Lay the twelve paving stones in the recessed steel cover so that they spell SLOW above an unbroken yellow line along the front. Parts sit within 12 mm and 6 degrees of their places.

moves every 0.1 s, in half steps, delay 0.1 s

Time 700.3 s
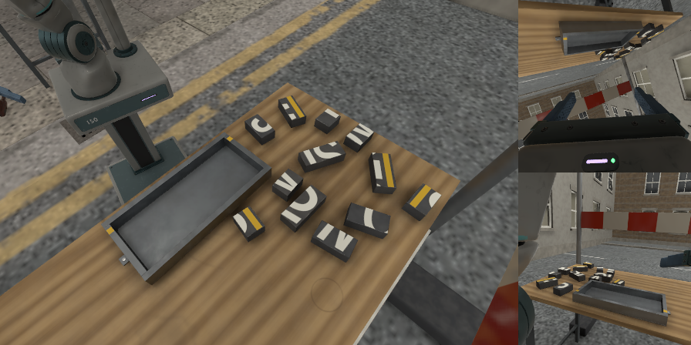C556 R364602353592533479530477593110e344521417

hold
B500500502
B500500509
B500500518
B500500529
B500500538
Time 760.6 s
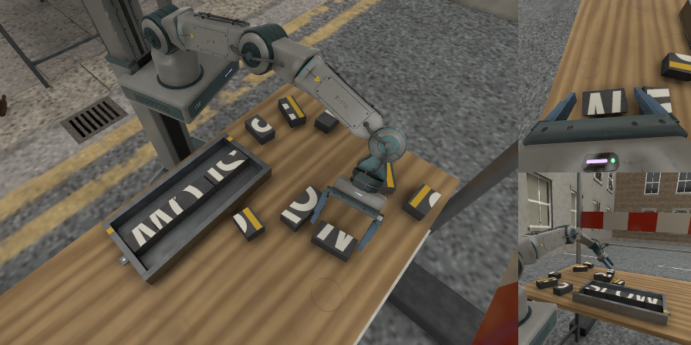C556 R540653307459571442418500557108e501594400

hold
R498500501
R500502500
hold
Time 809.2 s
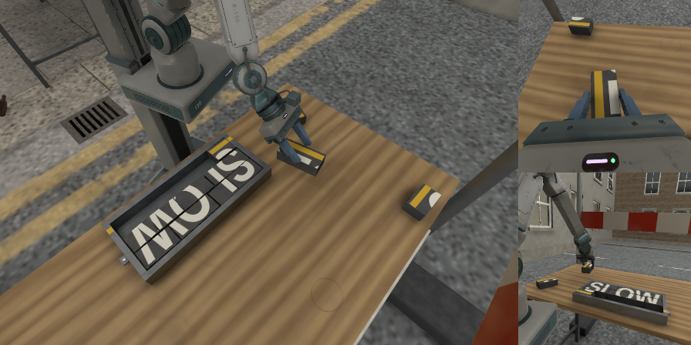C556 R523642359558575467450500413053e467529429

R426494501498462501500
R425496500497462500500
R425496500499460498500
R425496500500460500500
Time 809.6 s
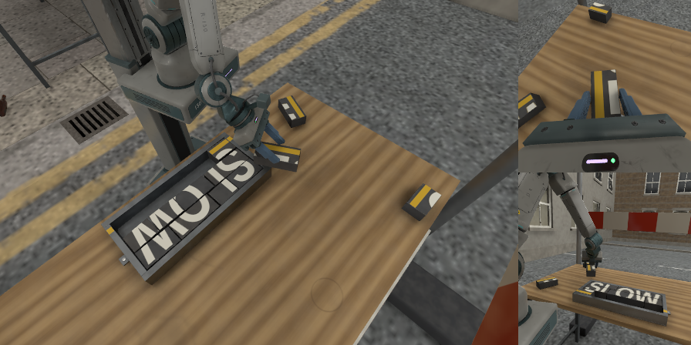C556 R507641360565575485477500403053e460528423

R423496498500460500500
R423498501499462498500
R423498498499462498500
R425498500497460500500
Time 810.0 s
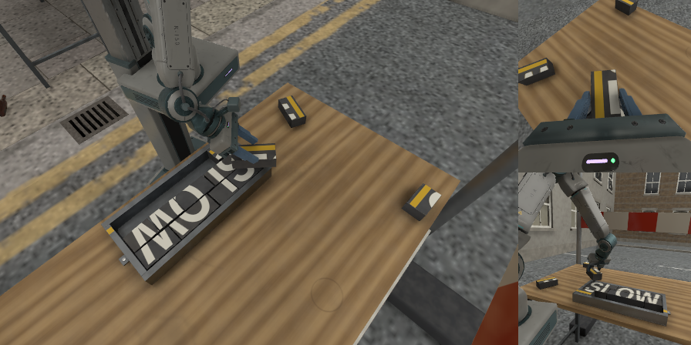C556 R492641361566575505506501400053e456530416

R423498498497460500500
R423498498499460498500
R423498498500460500500
R425500500498460501500
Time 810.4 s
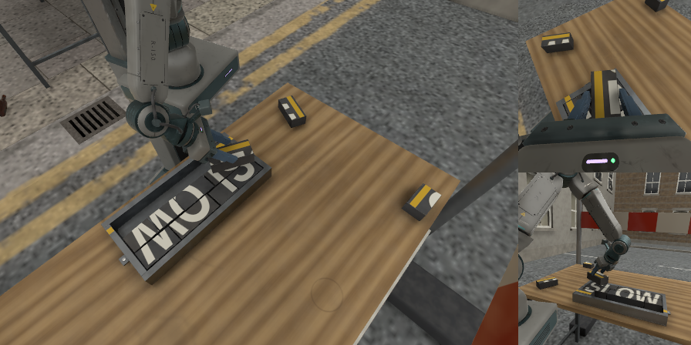C556 R476641362562575523534500406053e452534408

R425502500497460500500
R422506499499460498500
R425514500500462500500
R442522498500472500500
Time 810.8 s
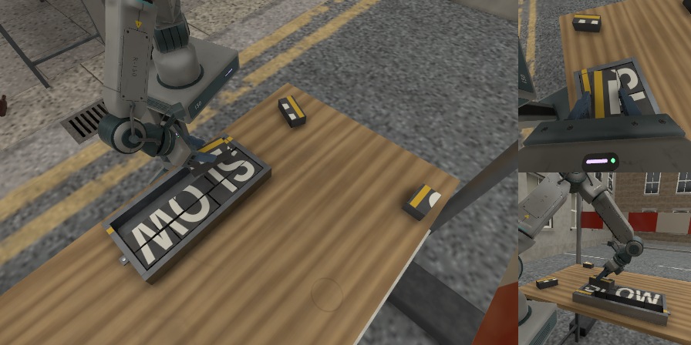C556 R460642363553575540560500420053e449538401

R463524499499482498500
R482516500499490498500
hold
R500498500
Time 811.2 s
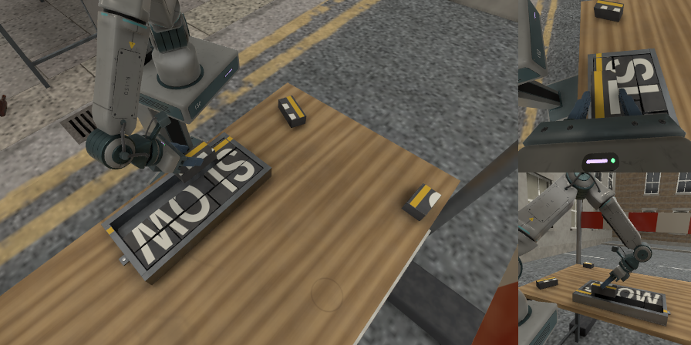C556 R451647363546575547571500430053e448543395

R502498499
hold
hold
hold
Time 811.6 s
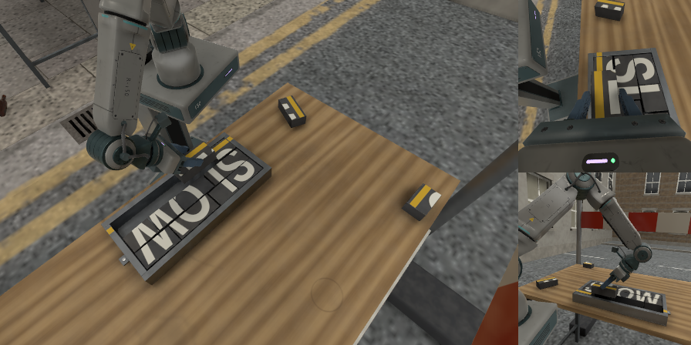C556 R451647363546575547572500431053e448543395

R500512500501500502500
R500528500
R502542499
R501546502
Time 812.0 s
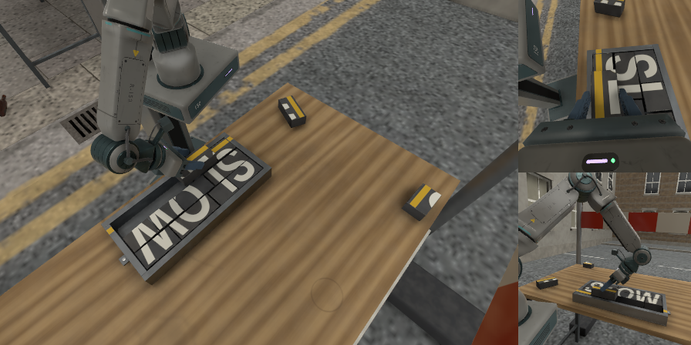C556 R451651363545575548572501431053e449545393

R501536502
R501520502
R498506501
hold
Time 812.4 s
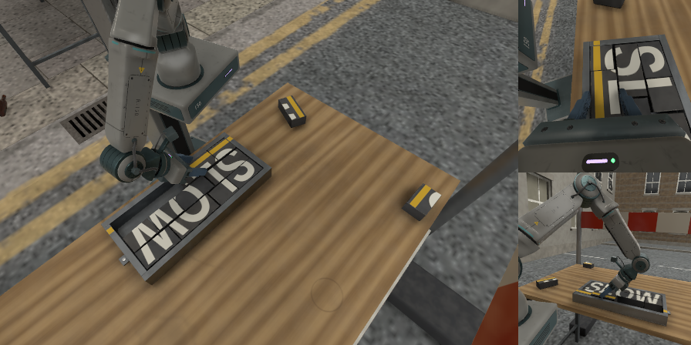C556 R451659363545575548572501431053e449549389

hold
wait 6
R501498502500500500512
hold
hold
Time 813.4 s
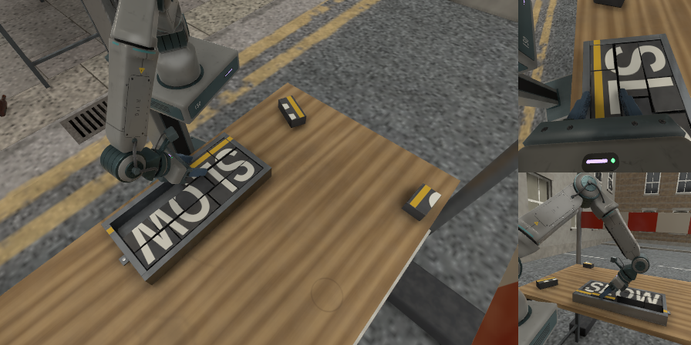C556 R451659363545575548572501431065e450549389

hold
R501486502500502500500
R506458501500504500500
R521444501500512500500
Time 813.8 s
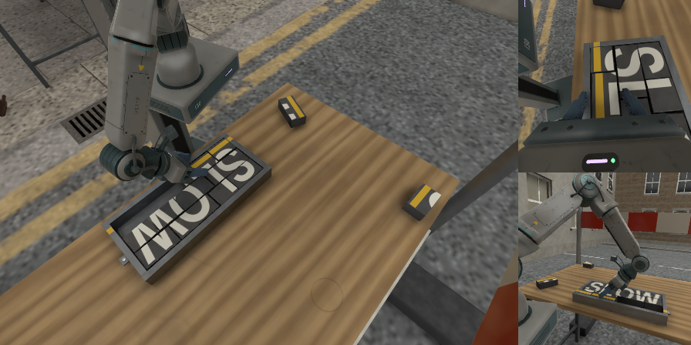C556 R452657363546575547571501430065e449548390

R545450502500526500500
R561468502502536499503
R568484501502538499500
R570496500502540499503
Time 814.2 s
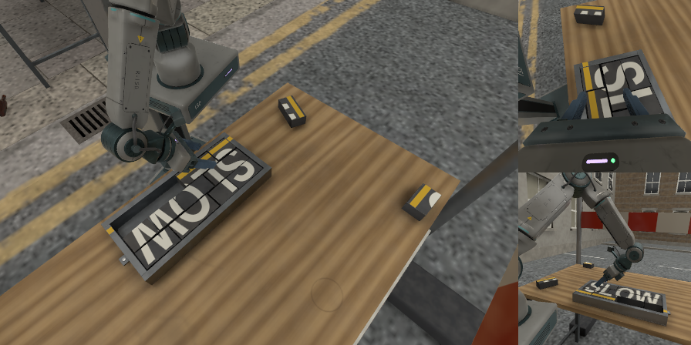C556 R461648363554575538556501417068e450541398

R571500499502540499500
R576500498500538500503
R577500496500538500500
R581498495500538500503
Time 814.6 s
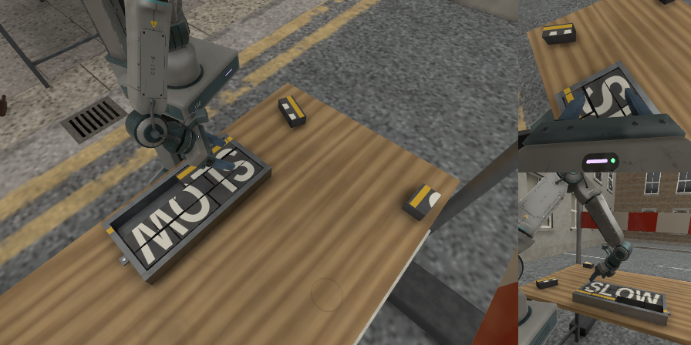C556 R477648363563575522532501405074e453537404

R583498491500540497500
R589500489500540497500
R593502491500538500500
R599500489500538500505
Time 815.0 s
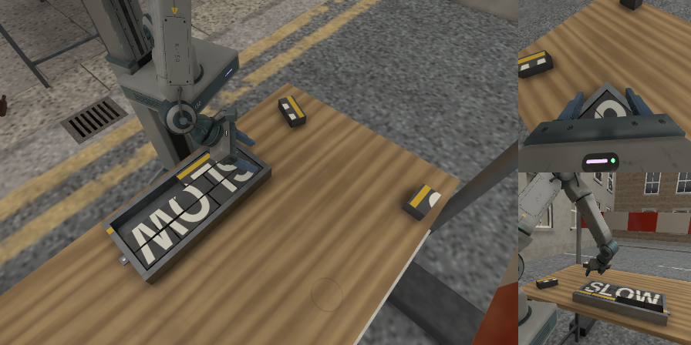C556 R495648361567574503503501400077e458534411

R604498485499538498500
R607500482499538498503
R609500481499536498500
R610500480499534498503
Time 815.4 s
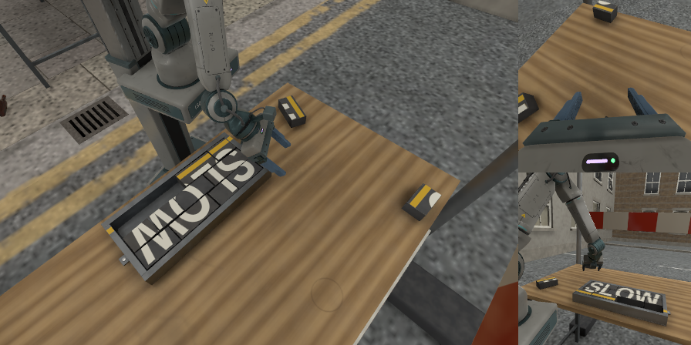C556 R517648358566573485477501403085e465534417

R609500478499532498500
R609500475499528498503
R609500475499526498500e555530514
R608500474497524500503e556534511
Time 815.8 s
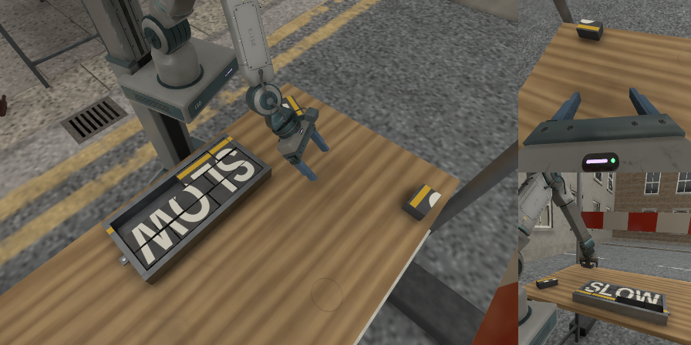C556 R539648353562573470456501410091e474537420

R609500473497524500500e551538502
R601498472499520498503e540538488
R585500474500516500500
R572500477500512500500
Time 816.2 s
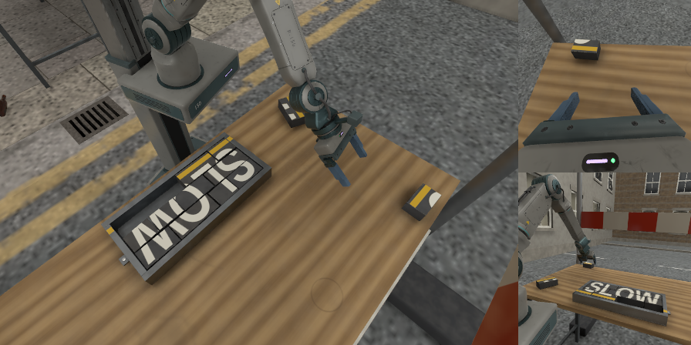C556 R559648349557572461443501418097e484545420

R575498475499512498503
R587498470497512497500e499558426
R600498467499514498503e524574444
R608504471497512500500e545590460
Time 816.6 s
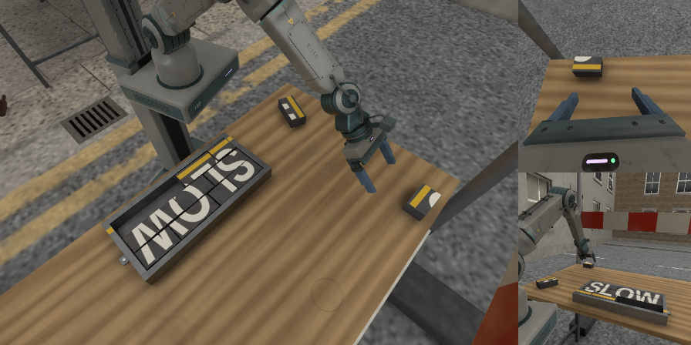C556 R577648342553571455435501424103e483553406

R608510468499512498503e555604473
R606520465499510498500e564622484
R594528472499508498503e564626497
R564536481
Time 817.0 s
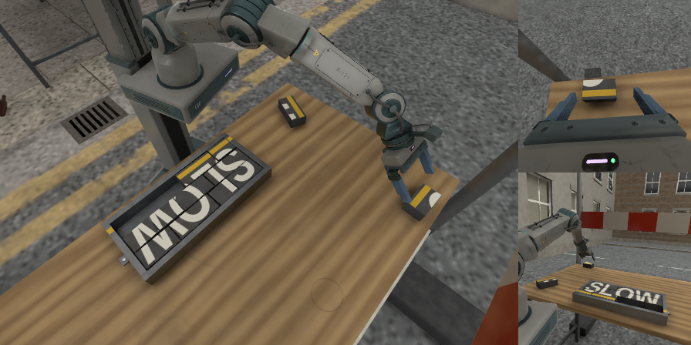C556 R599650336549571450428501430109e493575399

R535532489497502500500
R516516495
hold
hold
